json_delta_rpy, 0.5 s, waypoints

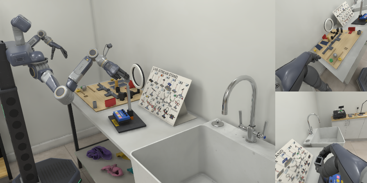R 503 -580 308, 69 -12 -71, -16 -99 1, 21, tips 16 28 124, 23 64 125, 7 64 125, -10 43 56, -22 42 51. L 348 328 293, -8 -16 -98, -91 42 0, 96, tips 15 12 123, 21 -106 124, 4 -106 125, -12 -107 122, -28 -104 102. Base. Camera -235 -2038 828, 45 82 -36, 86 -51 -8

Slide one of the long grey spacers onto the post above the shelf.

{"right": {"position": {"x": 1.2, "y": 0.0, "z": -11.1}, "grip": 0.06, "thumb": {"thumb_x": 1.7, "thumb_y": 14.6, "thumb_z": -4.1}, "index": {"index_x": -1.1, "index_y": -8.4, "index_z": -2.6}, "middle": {"middle_x": -1.0, "middle_y": -6.9, "middle_z": -3.0}, "ring": {"ring_x": 0.2, "ring_y": -0.5, "ring_z": 0.0}, "little": {"little_x": 0.4, "little_y": 0.0, "little_z": 0.0}}, "left": {"position": {"x": 0.1, "y": 0.1, "z": -0.1}}, "base": {"forward": 0.0, "left": -0.2, "turn_left": 0.0}}
